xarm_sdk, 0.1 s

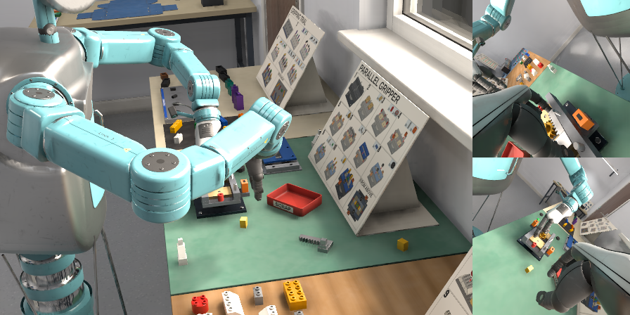R 488 -160 134, 0 0 -100, 1 100 0, 18, tips 15 24 124, 15 70 126, 6 43 74. L 405 43 68, 5 -1 -100, 7 100 0, 51, tips 15 -1 125, 15 -88 125, 6 -44 63. Base. Camera 313 -1352 773, 10 90 -42, 99 -14 -6
right.set_servo_cartesian([488.5, -160.5, 133.5, 180.0, 0.1, 179.3])
right.set_gripper_position(161)
right.move_thumb(14.9, 23.5, 123.9)
right.move_index(15.1, 70.1, 125.6)
right.move_middle(6.1, 43.4, 74.3)
left.set_servo_cartesian([405.2, 43.3, 68.3, -179.9, 2.9, 176.0])
left.set_gripper_position(450)
left.move_thumb(15.3, -0.7, 124.5)
left.move_index(15.1, -88.5, 125.4)
left.move_middle(6.4, -44.5, 63.3)
base.move(0.0, 0.0, 0.0)

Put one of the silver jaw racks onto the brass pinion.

right.set_servo_cartesian([488.3, -160.4, 133.7, 180.0, 0.1, 179.3])
right.set_gripper_position(160)
right.move_thumb(15.1, 23.3, 124.0)
right.move_index(15.0, 69.9, 125.6)
right.move_middle(5.7, 43.5, 73.8)
left.set_servo_cartesian([405.2, 43.3, 68.6, -180.0, 2.9, 176.0])
left.set_gripper_position(482)
left.move_thumb(15.3, 1.7, 124.5)
left.move_index(15.1, -93.9, 125.5)
left.move_middle(6.4, -43.5, 66.3)
